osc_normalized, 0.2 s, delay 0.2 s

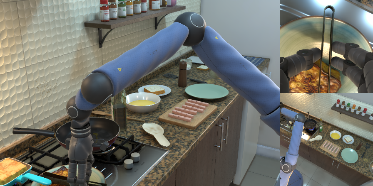R 733 188 968, 3 1 -100, -20 98 0, 16, tips 0 -20 175, 15 17 176, -15 19 177. Base. Camera 203 952 1620, 37 -86 -36, -92 -39 -1

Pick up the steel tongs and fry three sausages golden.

[-0.041, -0.012, 0.004, 0.000, 0.000, 0.000, 1.00, 0.000, 0.000, 0.000, 0.000, 0.000, 0.000, 0.000, -0.003, 0.006, 0.000, 0.000, 0.000]
